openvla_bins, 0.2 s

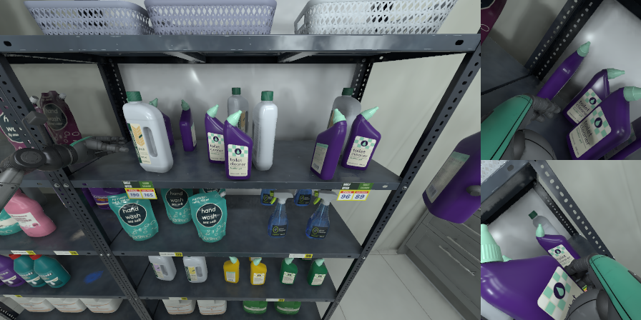R 394 27 277, -79 -4 62, 58 -38 72, 80, tips 13 -1 126, 20 93 126, 3 94 126, -13 94 122, -27 92 108. L -417 -55 567, 76 -4 65, 62 36 -70, 96, tips 15 13 123, 21 -106 124, 4 -107 125, -13 -107 121, -28 -105 102. Base. Camera 299, 0 -89 -46

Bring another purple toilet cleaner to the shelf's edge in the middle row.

128 128 128 128 128 128 172 128 128 128 128 128 128 128 128 128 128 128 128 128 128 128 129 119 150 128 130 129 255 128 128 128 128 128 128 128 128 128 128 128 128 128 128 128 128 128 128
